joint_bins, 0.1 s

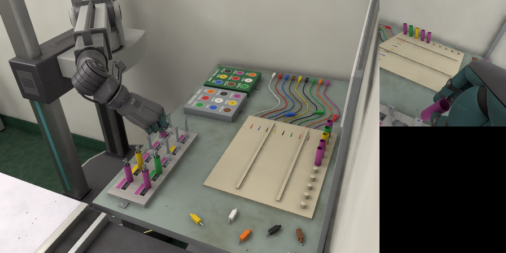R joints 52 92 99 42 -85 -44, 519 -357 963, -1 41 -91, 100 0 -1, 11, tips 14 33 122, 23 61 122, 6 58 123, -8 29 64, -17 31 56. Torso joints 618. Base. Camera 997 -1015 1517, -41 71 -57, 89 45 -7

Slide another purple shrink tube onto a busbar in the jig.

128 128 128 128 128 128 0 128 128 128 128 128 128 128 128 128 128 128 128 128 128 128 128 128 128 128
